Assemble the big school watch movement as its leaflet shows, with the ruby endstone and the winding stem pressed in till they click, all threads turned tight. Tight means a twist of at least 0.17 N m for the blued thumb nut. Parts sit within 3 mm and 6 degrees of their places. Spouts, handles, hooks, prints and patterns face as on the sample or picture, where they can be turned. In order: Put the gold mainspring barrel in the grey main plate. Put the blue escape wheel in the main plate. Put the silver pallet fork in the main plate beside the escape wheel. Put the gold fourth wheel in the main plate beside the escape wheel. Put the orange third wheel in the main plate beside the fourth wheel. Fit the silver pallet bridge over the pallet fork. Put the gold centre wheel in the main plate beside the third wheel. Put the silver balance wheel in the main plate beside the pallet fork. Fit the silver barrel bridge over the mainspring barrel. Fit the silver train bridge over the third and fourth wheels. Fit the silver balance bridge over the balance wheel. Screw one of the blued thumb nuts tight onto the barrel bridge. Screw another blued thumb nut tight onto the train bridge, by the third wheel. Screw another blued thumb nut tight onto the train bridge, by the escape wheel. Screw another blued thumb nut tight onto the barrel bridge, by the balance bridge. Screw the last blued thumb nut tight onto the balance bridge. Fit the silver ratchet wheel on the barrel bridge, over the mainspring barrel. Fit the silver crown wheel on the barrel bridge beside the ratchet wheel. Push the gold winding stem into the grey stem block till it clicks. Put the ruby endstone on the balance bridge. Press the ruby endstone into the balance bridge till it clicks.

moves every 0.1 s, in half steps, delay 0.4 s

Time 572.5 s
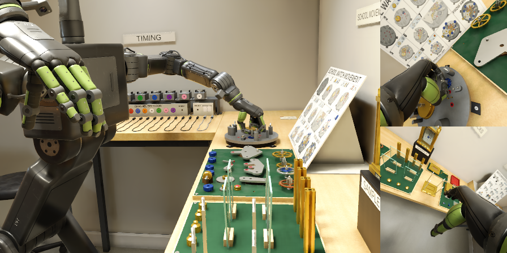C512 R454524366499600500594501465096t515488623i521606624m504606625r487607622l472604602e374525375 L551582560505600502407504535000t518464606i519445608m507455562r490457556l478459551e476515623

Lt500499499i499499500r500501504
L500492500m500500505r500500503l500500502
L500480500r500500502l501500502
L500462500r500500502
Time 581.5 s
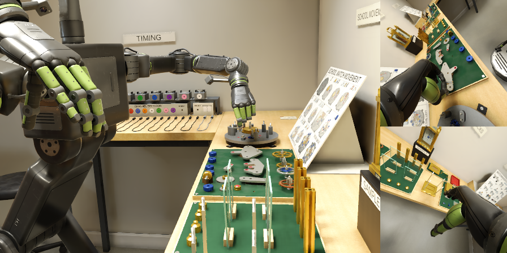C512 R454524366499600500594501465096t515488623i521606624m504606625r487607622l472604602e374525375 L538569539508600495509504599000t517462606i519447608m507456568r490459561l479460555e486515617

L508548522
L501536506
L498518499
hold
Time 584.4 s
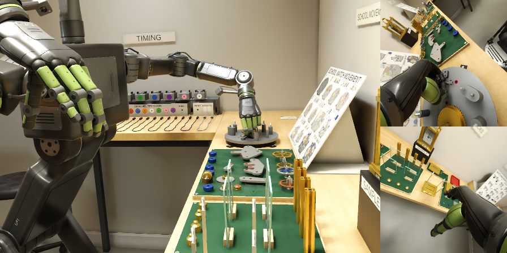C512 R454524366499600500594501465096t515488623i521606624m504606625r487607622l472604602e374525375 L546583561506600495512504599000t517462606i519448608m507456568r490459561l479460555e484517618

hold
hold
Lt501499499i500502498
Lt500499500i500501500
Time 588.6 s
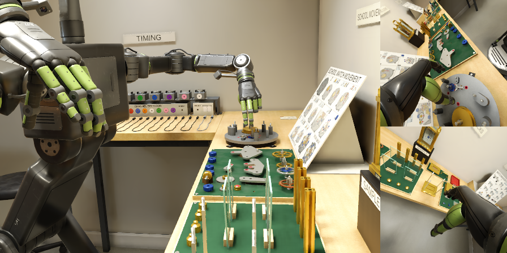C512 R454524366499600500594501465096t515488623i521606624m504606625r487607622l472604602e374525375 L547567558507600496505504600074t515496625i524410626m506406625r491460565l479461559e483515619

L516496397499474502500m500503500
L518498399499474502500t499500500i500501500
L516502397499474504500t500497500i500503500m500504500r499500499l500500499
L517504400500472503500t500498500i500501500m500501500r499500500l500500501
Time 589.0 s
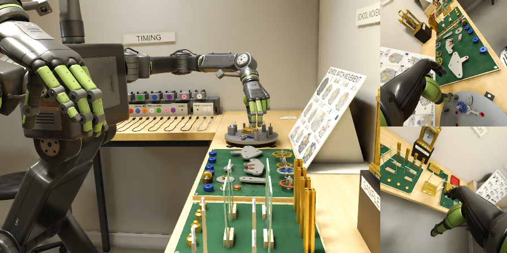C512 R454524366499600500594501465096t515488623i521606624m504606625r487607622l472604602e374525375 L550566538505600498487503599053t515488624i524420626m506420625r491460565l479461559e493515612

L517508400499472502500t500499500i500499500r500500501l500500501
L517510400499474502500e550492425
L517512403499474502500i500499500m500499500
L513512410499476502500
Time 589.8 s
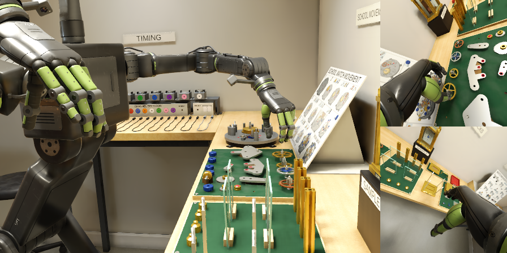C512 R454524366499600500594501465096t515488623i521606624m504606625r487607622l472604602e374525375 L558569493502600499450502587048t515485624i524422626m506422625r490460566l479461560e515514582

hold
hold
hold
hold
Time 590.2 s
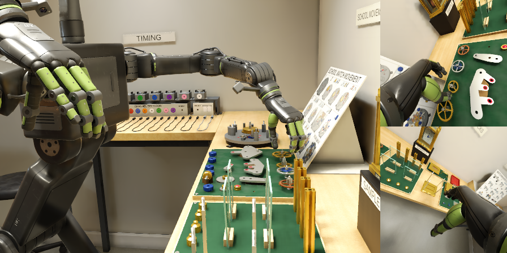C512 R454525366499600500594501465096t515488623i521606624m504606625r487607622l472604602e374525375 L559573484501600499443502582048t515485624i524422626m506422625r490460566l479461560e517516576

hold
L498500506
hold
L499498504
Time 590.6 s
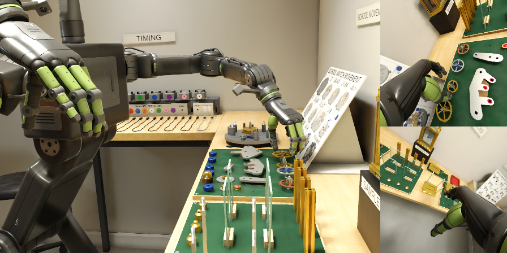C512 R454524366499600500594501465096t515488623i521606624m504606625r487607622l472604602e374525375 L559573484501600499443502582048t515485624i524422626m506422625r490460566l479461560e517516576

hold
hold
L499512502
L499526502
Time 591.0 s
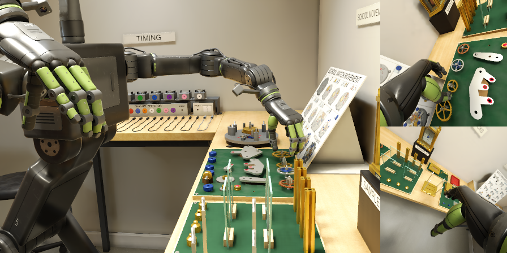C512 R454524366499600500594501465096t515488623i521606624m504606625r487607622l472604602e374525375 L559574485501600499443502582048t515485624i524422626m506422625r490460566l479461560e517516577

L500538503499500502500
L500542503e501512496
L499534502e501508496
L499520502
hold
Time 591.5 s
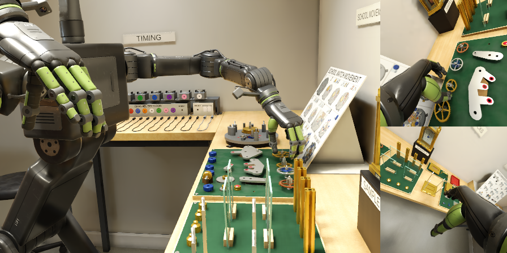C512 R454524366499600500594501465096t515488623i521606624m504606625r487607622l472604602e374525375 L559577485501600499443502582048t515485624i524422626m506422625r490460566l479461560e517519576

hold
hold
Lt500495500i500505500m500505500
hold
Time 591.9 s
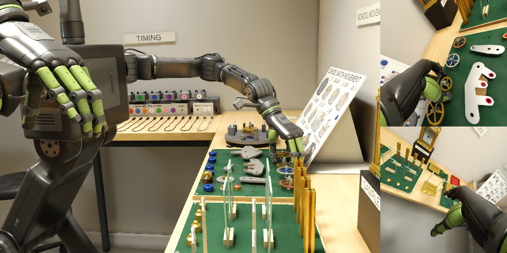C512 R454524366499600500594501465096t515488623i521606624m504606625r487607622l472604602e374525375 L559584484501600498443502582048t515485624i524422626m506422625r490460566l479461560e517520575

Lt500495500i500505500m500505500
Lt500496500i500506500m500505500
Lt500496500i500506500m500505500
Lt500500499i500501500m500501500
Lt500495499i499501499m500501499r500500499l500500499
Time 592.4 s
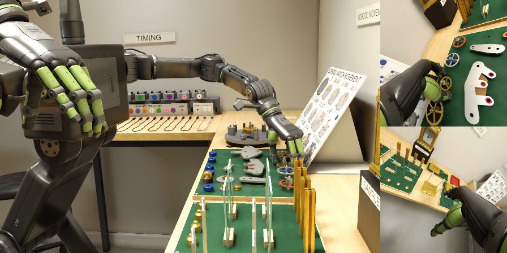C512 R454524366499600500594501465096t515488623i521606624m504606625r487607622l472604602e374525375 L559584484501600498443502582041t515482624i524425626m506425625r490460566l479461560e517520575

Lt501490498i499503499m500503498r500500497l500500497
Ll501500497
Li500504499m500504499r500500497
L499496502r500500497l501499497
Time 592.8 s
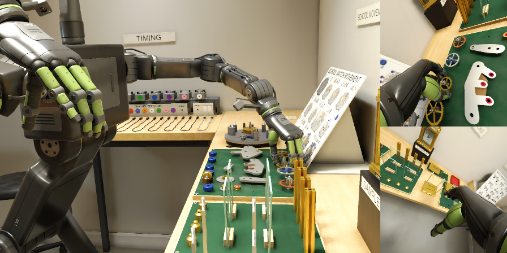C512 R454524366499600500594501465096t515488623i521606624m504606625r487607622l472604602e374525375 L559584484501600498443502582037t515481624i524429626m506428626r490460566l479461560e517520575

L499490502
L499484502r500500497l500500498
L499480504r500500497l500500498
L499480504
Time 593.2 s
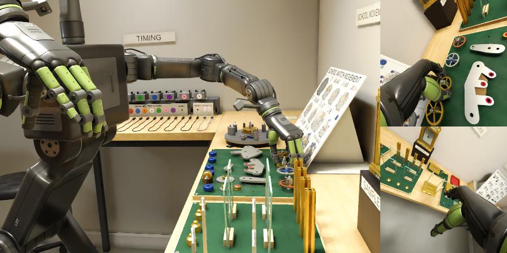C512 R454524366499600500594501465096t515488623i521606624m504606625r487607622l472604602e374525375 L559584485501600498443502582035t515479624i524429625m506428625r490460563l479461557e517520575

L499482502r500499497l500499498
L499486502
hold
Lr499499499l500499499
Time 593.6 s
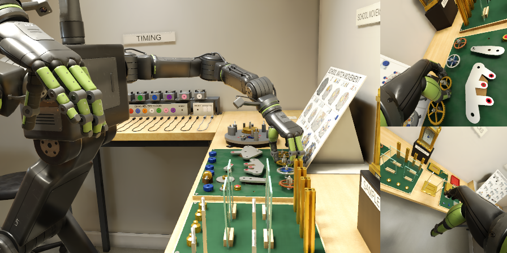C512 R454524366499600500594501465096t515488623i521606624m504606625r487607622l472604602e374525375 L559581485501600498443502582035t515479624i524429625m506428625r491460559l479460554e517519576

hold
hold
L497480503r500498499
L498462509
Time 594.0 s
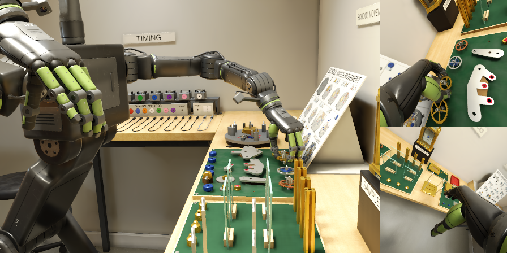C512 R454525366499600500594501465096t515488623i521606624m504606625r487607622l472604602e374525375 L559579485501600498443502582035t515479624i524429625m506428625r490459557l479459552e517518576

L498450532500502500500
L498448560500506500500
L496460587500508500500
L495472601498508499500e463492578
L496480607500508500500e457494578
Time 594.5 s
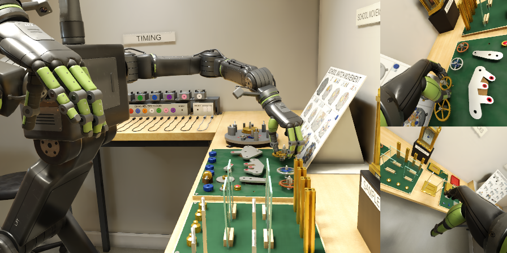C512 R454525365499600500594501465096t515488623i521606624m504606625r487607622l472604602e374525375 L559573487501600498444502583035t515479624i524429625m506428625r490457556l478459551e516516579

L495480604500510500500e455498572
L494486606500510500500e451502566
L495488604500508500500e451502561
L496494607500508500500e450502555
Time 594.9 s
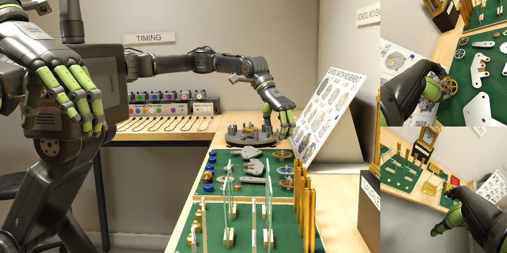C512 R454524366499600500594501465096t515488623i521606624m504606625r487607622l472604602e374525375 L559566508501600498449502586035t515479624i524429625m506428625r490457556l478459551e508513595

L494496609500510500500e448502548
L494500609500510500500
L495502604500510500500
L496510600502508501500
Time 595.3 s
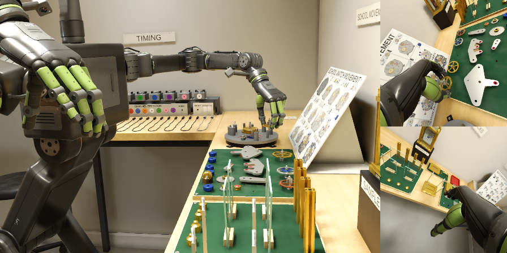C512 R454524366499600500594501465096t515488623i521606624m504606625r487607622l472604602e374525375 L558564527501600498454502589035t515479624i524429625m506428625r490457556l478459551e499514606

L497518590500508500500
L496540559
L499558527
L498554509502502501500
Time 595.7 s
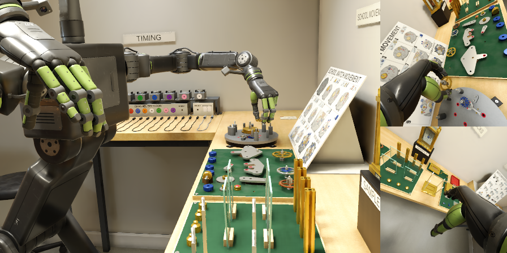C512 R454524366499600500594501465096t515488623i521606624m504606625r487607622l472604602e374525375 L557565553501600498461502592035t515479624i524429625m506428625r490457556l478459551e486515617

L499534502
L500516500
hold
hold
